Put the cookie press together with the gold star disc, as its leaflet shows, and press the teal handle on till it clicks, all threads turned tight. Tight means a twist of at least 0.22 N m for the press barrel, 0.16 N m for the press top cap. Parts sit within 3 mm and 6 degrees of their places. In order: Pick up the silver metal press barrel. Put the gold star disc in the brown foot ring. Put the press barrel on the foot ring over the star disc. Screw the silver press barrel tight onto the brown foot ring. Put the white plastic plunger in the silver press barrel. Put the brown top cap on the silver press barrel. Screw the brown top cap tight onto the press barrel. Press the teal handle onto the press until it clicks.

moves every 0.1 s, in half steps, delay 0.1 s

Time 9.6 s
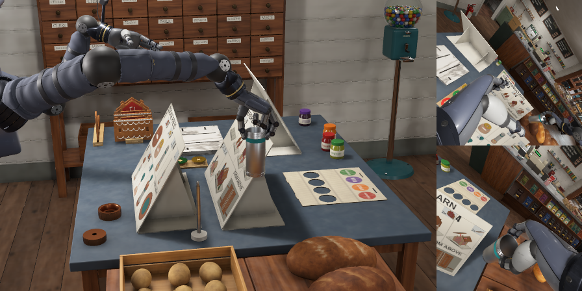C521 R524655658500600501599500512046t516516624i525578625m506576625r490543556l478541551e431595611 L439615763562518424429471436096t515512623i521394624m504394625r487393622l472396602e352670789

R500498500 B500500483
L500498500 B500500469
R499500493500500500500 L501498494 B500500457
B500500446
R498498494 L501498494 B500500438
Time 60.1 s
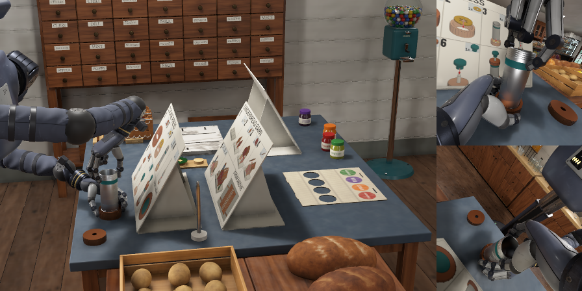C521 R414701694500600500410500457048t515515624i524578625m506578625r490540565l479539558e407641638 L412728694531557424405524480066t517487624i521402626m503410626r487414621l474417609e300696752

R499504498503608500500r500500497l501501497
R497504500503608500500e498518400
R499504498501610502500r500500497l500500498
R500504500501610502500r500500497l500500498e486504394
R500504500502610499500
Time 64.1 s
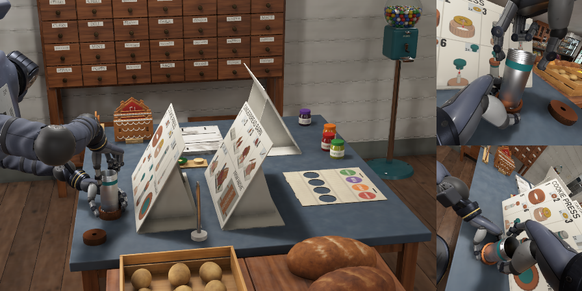C521 R413701694501600498529502596064t515507624i524586626m506587626r490539565l478540558e404635593 L412728694531558424405524480066t516487624i521402626m503410626r487414621l474416609e300697751

R504498502501430502500e503524513
R501498502501424502500e499566518
R498500501501416502500l500499501
R500502500501408502500
R501500502500398500500
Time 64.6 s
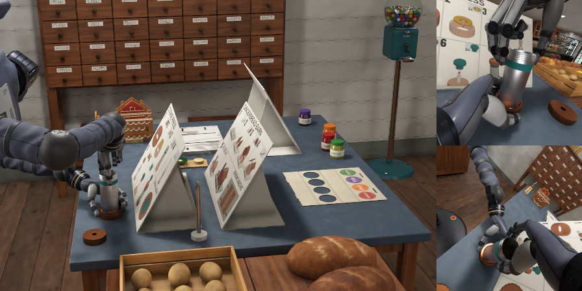C521 R413701694500600499462501592064t515507624i524586626m506587626r490540566l479540559e405642598 L412728694531558424405524480066t516487624i521402626m503410626r487414621l474416609e300696752

R501500502500394500500
R501498502498392501500
R500500500497392500500e511486608
R500500500499390498500
R502500499498390497500e499476597
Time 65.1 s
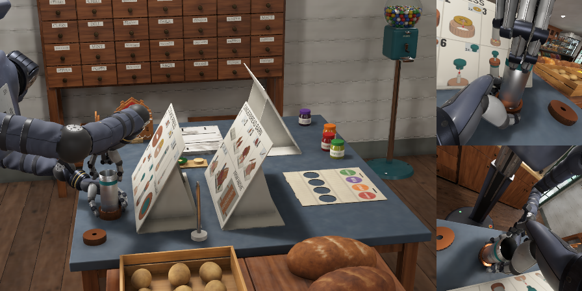C521 R413701694500600501401499512064t515507624i524586626m506587626r490540566l479539560e408644627 L412728694531558424405524480066t516487624i521402626m503410626r487414621l474417609e300696751

R503500500496394498500
R503500500496424498500
R502500499498466497500
R503500498498492497500
hold
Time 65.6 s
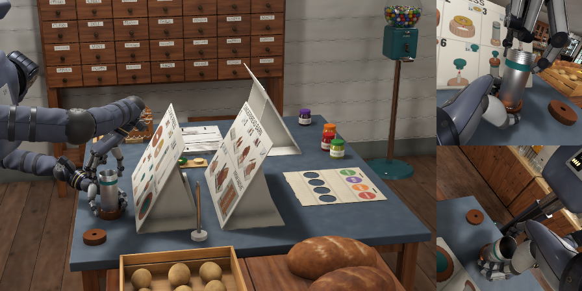C521 R413700695500600500413500450064t515507624i524586626m506587626r490540566l479539560e407641639 L412728694531557424405524480066t516487624i521402626m503410626r487414621l474417609e300697752

hold
R503502500500500500500t500502500i500499500m500498500
R506504498t500505500i500495500m500495500
hold
Rt500505500i500495500m500495500
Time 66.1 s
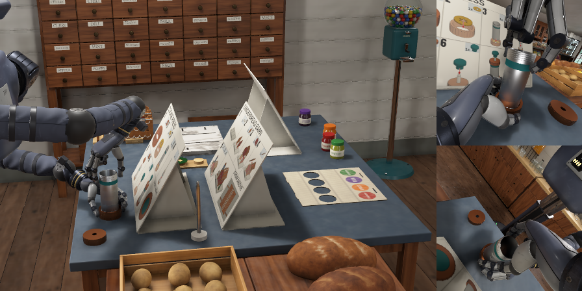C521 R414701694500600500414500450059t515510624i524584626m506584626r490540566l479539560e407641639 L412728694531558424405524480066t516487624i521402626m503410626r487414621l474416609e300697751

Rt500504500i500495500m500494500
Rt500504500i500495500m500494500
Rt500504500i500495500m500494500
R500502500500508500500t499500500i500499500m500499499
R499504498502544499500t500508499i499497499m500496498r500500499l500500499e506502472
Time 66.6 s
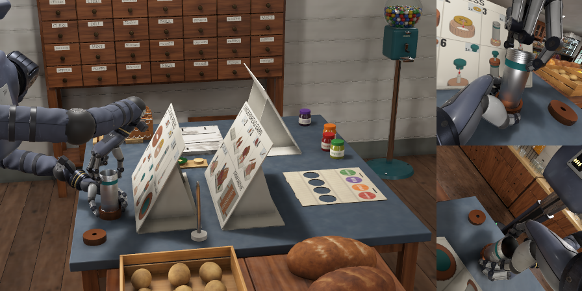C521 R414701694500600500413500450049t515513624i524578626m506578626r490540566l479539560e407641639 L412728694531558424405524480066t517487624i521402626m503410626r487414621l474417609e300697751

R499504498502584499500t501515498i499494499m500493498r500500497l501500497
R500502497502604499500t503520497i499492499m500491498
R498502497501608502500i499492499r500500497l501501497e501522403
R497502500501610502500t503520497i499490499m500489498r500500497l501501497
R498502501502610499500t502519497r500500497e489510392
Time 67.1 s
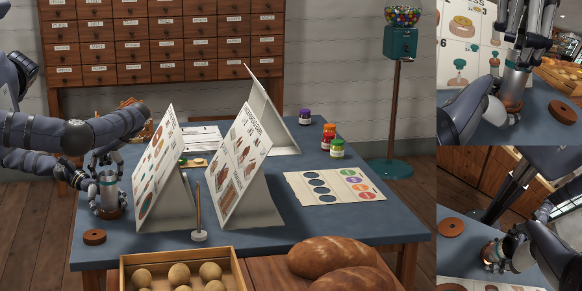C521 R414701694500600499404501527047t515515624i524577625m506577625r490540563l479539556e408645618 L412728694531558424405525480066t516487624i521402626m503410626r487414621l474417609e300696752

R498502501502610499500r500500497l500500498
R499502498503608500500r500500497l500500498e483492407
R499502498503598500500
R500502500503590500500r500501498l500501498
R498502501503584500500e488482456
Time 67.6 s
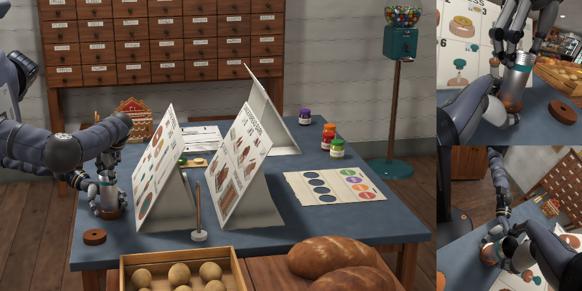C521 R413702694500600499466501594047t515515624i524576625m507577625r491540559l479540553e404642597 L412728694531558424405525480066t516487624i521402626m503410626r487414621l474416609e300696752

R497502500502578499500
R497502500502574499500t503520497r499501499l500501499e494496482
R500502500500576500500
R500502500500582500500
R498502501502588499500r500501499
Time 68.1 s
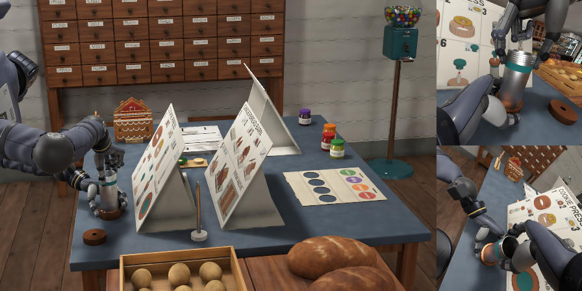C521 R413702694500600499529501596047t515515624i524577625m507577625r490541557l478541551e403641592 L412728694531558424405525480066t516487624i521402626m503410626r487414621l474416609e300696752

R498502501502596499500
R501502502500604497500
R501502502500610497500e507552588
R501500502499610498500
R501500502499608498500
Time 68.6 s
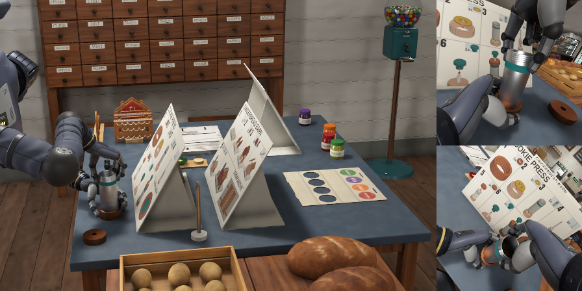C521 R413702694500600501596500528047t515515624i524577626m507577626r490542556l478542551e403657610 L412728694531558424405525480066t515487624i521402626m503410626r487414621l474416609e300696752

R500502500499602498500e496530599
R499500498499566498500
hold
R499500498497504500500
hold
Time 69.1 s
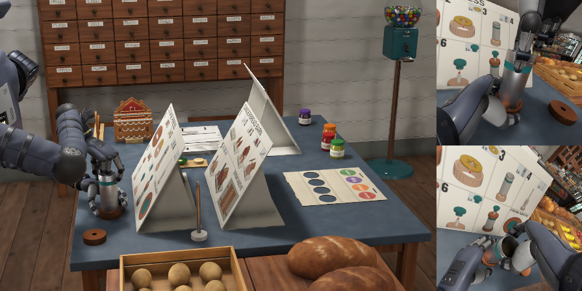C521 R413702694500600501595500470047t516515624i524577626m507577626r490542556l478542551e402662623 L412728694531557424405525480066t516487624i521402626m503410626r487414621l474417609e300696752

hold
R500498500t502515498i499493499m499492498r500501499e504492502
R500496500t501505500i500498500m500497500r500501500e506490501
R500494500t500499500i500501500m500501500r500499500
Rt500498500i500502500m501502500r500499500
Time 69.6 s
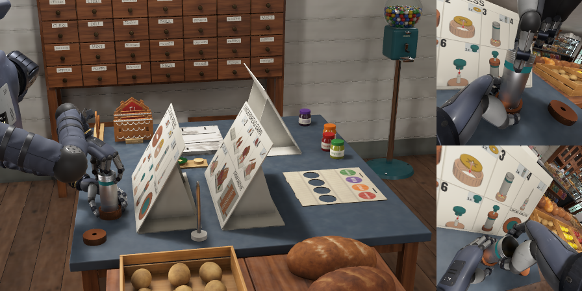C521 R413701694500600500595500470048t516514624i525578626m506577626r490543556l478542551e403660623 L412728694531557424405525480066t516487624i521402626m503410626r487414621l474417609e300696752

Rt500497500i500503500m500503500
R500498500500494500500t500496500i500504500m500504500
R500500500500456500500t499494500i499508500m500508500r500499502l500500503
R502502499500416500500i499506500m500506500r500499506l500499503e510458421
R500500497500396500500r500499505l501497504
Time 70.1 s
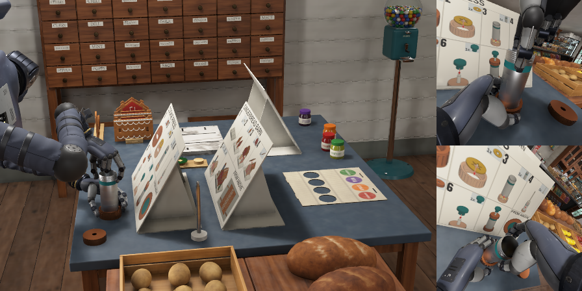C521 R413701695500600500600500491061t516509625i524585626m507585626r490541557l478541552e404656615 L412728694531557424405524480066t516487624i521402626m503410626r487414621l474417609e300696752

R499500496498392501500l501498505
R499500498498390501500r500500502l500500503e492454405
R500498500501392502500r500500502l500500503
R500498500501402502500r500500502e494444444
R500500500501410502500m500500499r500500502e501428466
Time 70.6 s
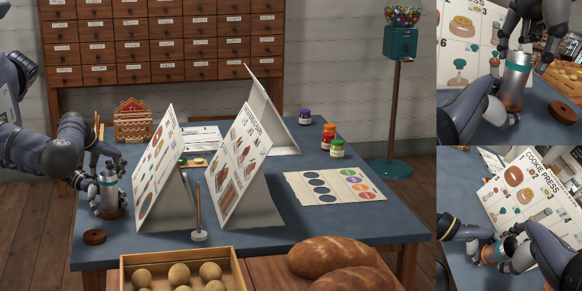C521 R413701694500600498570501571065t515507624i524587626m506587626r490540563l478540557e404646597 L412728694531558424405524480066t516487624i521402626m503410626r487414621l474416609e300696752

R502500499501418502500r500500502l500500501
R504498499501426502500r500500502
R503498500501430502500
R504498502503430500500e503522513
R501500502501426502500e498568517
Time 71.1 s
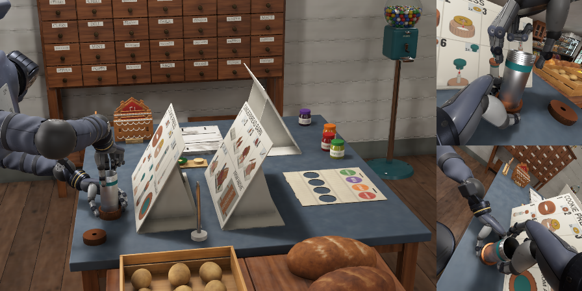C521 R413701694501600499498501600065t515507624i524587626m506587625r490540566l478539559e405635595 L412728694531558424405524480066t516487624i521402626m503410626r487414621l474416609e300696752

R498500501501420502500e496590531
R500500500501410502500
R503500500500400500500i500499500
R501500502499394498500
R500500503497392500500
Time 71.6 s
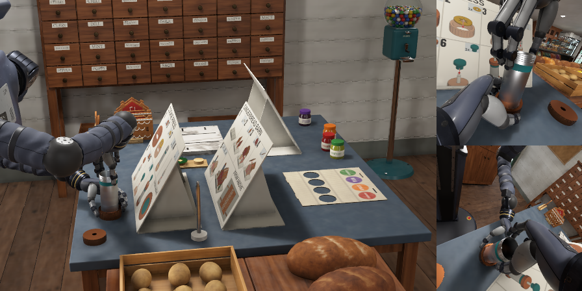C521 R413701694500600500433500574065t515507624i524587626m506587625r490540566l478539559e405648605 L412728694531558424405524480066t516487624i521402626m503410626r487414621l474416609e300696751

R501500502497390500500e511480605
R503500500497390500500
R502500499497392500500
R502500499498392497500e496474586
R502500499498418497500
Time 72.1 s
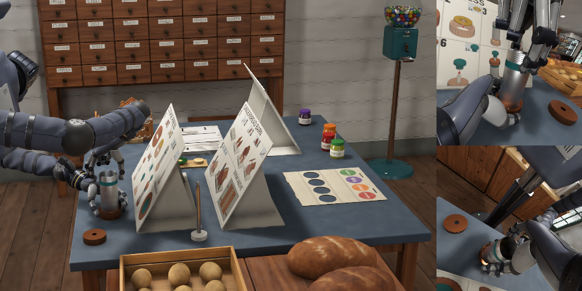C521 R413701695499600501401499484065t515507624i524586626m506587625r490540566l478539559e407645631 L412728694531558424405524480066t516487624i521402626m503410626r487414621l474416609e300696752

R503500500498462497500
hold
R503500498499500498500
Rt500501500i500501500m500499500
R503500500t500505500i500497500m500495500
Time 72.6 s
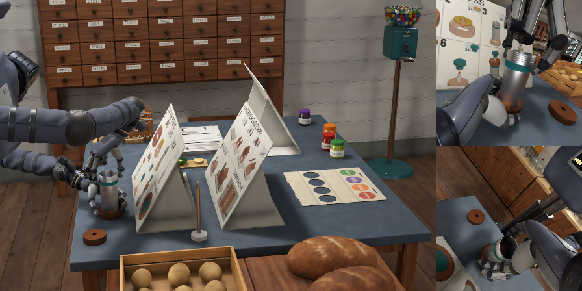C521 R413701694500600500414500450065t515507624i524586626m506587625r490540566l478539559e407642639 L412728694531558424405524480066t516487624i521402626m503410626r487414621l474416609e300696752

R504502499
R504504499t500505500m500495500
Rt500504500i500496500m500495500
Rt500504500m500495500
Rt500504500i500496500m500495500
